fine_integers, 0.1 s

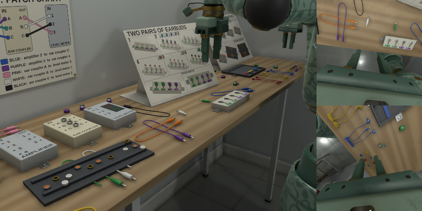R 415 -429 129, -1 2 -100, 97 -25 -1, 29. L 328 399 210, 0 0 -100, 0 -100 0, 50. Base. Camera -217 1205 405, 65 -68 -35, -72 -69 0
41530,-42938,12908,-24635,-19178,-82,2880,32847,39920,20996,-31414,5,5,4956,0,0,0

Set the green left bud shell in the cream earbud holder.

44029,-43058,11267,-21278,-22940,-177,2880,31317,42007,19158,-31412,8,194,4956,-1,1,1
